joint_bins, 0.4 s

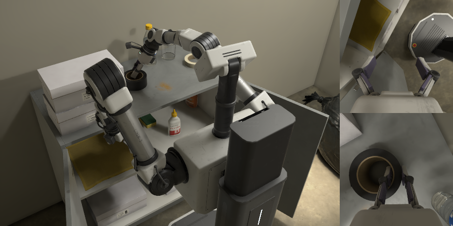R joints 129 -13 58 41 -56 107, 728 -14 854, 22 48 -85, 91 -42 0, 22. L joints 167 13 142 0 -18 115, 375 236 787, 12 -22 -97, -88 -48 0, 96. Torso joints 403. Camera -625 636 1844, 65 -41 -64, -54 -84 -1

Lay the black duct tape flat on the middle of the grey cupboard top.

128 128 129 128 129 128 148 128 128 128 128 128 128 255 128
